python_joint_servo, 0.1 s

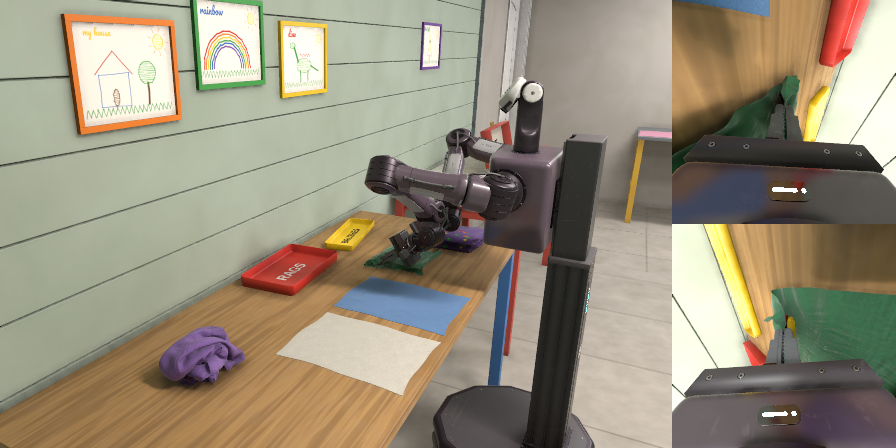R joints 101 21 -126 128 -64 -65 101, 464 -71 809, 81 10 -57, -58 0 -82, 2. L joints 102 22 -127 129 -62 -65 100, 460 75 809, 81 -11 -58, 58 0 81, 2. Torso joints 611. Base. Camera -280 1641 1486, 49 -82 -31, -86 -51 0
right.servo_j([1.764, 0.375, -2.197, 2.231, -1.117, -1.140, 1.761])
right.gripper.move(0.002)
left.servo_j([1.783, 0.384, -2.222, 2.251, -1.081, -1.141, 1.746])
left.gripper.move(0.002)
torso.move(0.611)
base.move(0.000, 0.000, 0.000)

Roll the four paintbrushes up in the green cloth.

right.servo_j([1.765, 0.377, -2.195, 2.233, -1.123, -1.140, 1.764])
right.gripper.move(0.018)
left.servo_j([1.783, 0.386, -2.218, 2.252, -1.087, -1.139, 1.748])
left.gripper.move(0.018)
